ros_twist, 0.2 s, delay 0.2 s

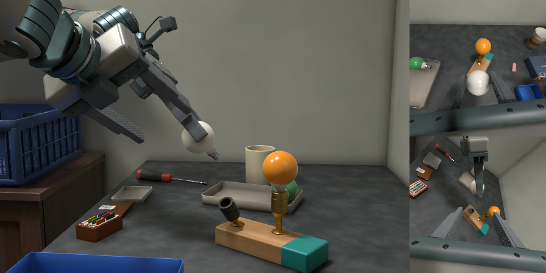R 599 97 250, 49 70 -52, 83 -19 53, 76. L 661 252 200, 62 -26 -74, -16 -97 21, 58. Camera 669 -603 345, 0 98 -17, 100 0 -1

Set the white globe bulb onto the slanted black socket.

right_twist: {linear: {x: 0.020, y: 0.066, z: 0.019}, angular: {x: -0.19, y: -0.18, z: 0.19}}
right_gripper: {position: 0.076}
left_twist: {linear: {x: -0.019, y: -0.088, z: 0.043}, angular: {x: -0.08, y: 0.07, z: -0.14}}
left_gripper: {position: 0.049}
